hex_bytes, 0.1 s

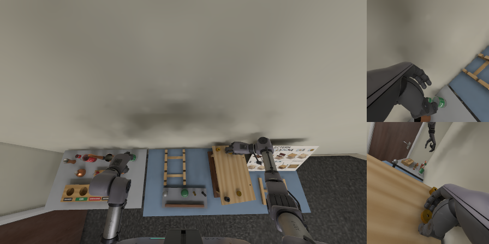R 336 887 141, -26 97 -2, -95 -25 20, 38, tips 15 20 124, 23 73 125, 5 74 125, -11 40 66, -27 38 59. L -306 723 52, -12 99 -7, -7 -8 -99, 42, tips 15 -19 124, 23 -75 126, 5 -75 125, -11 -40 66, -27 -37 59. Base. Head 0 67. Camera 1074, 0 92 39, 100 0 0

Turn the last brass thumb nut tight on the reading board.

8008008008008008009E47FF81A8008007DA8008007F3801800800800800800800800800800800800800908800800800800800800800800800800800800800800800800800800800800
